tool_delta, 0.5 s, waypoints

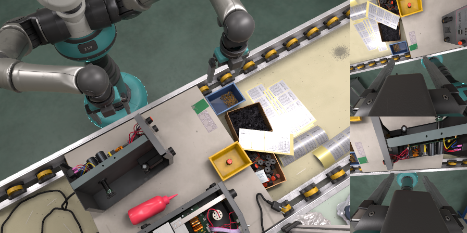R -184 819 302, 0 100 0, -93 0 -36, 80. L 148 788 424, 0 100 0, -93 0 -36, 80. Camera 1179, 0 94 34, 100 0 0

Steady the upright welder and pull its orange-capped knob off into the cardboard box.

R501498501500501499464 L499505506497501499464
